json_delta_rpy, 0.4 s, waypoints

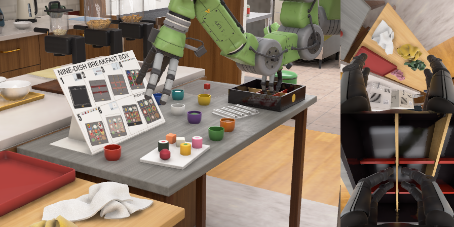R 458 -555 36, 0 0 -100, 3 100 0, 16, tips 19 -15 146, 18 16 147, -18 16 147, -18 -16 147. L 254 632 322, 27 26 -93, -69 72 0, 126, tips 18 74 147, 18 -74 147, -18 -74 147, -18 74 147. Base. Camera -494 1686 642, 53 -80 -28, -84 -55 0

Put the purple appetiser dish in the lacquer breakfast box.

{"right": {"position": {"x": 0.1, "y": -0.2, "z": 45.3}, "thumb": {"thumb_x": 0.0, "thumb_y": -0.1, "thumb_z": 0.0}, "index": {"index_x": 0.0, "index_y": 0.2, "index_z": 0.0}, "middle": {"middle_x": 0.0, "middle_y": -0.1, "middle_z": -0.7}, "ring": {"ring_x": 0.0, "ring_y": 0.1, "ring_z": -0.7}}, "left": {"position": {"x": 0.0, "y": 0.1, "z": 0.0}, "rotation": {"roll": -0.1, "pitch": 0.0, "yaw": 0.0}}, "base": {"forward": 0.1, "left": 0.1, "turn_left": 0.0}}
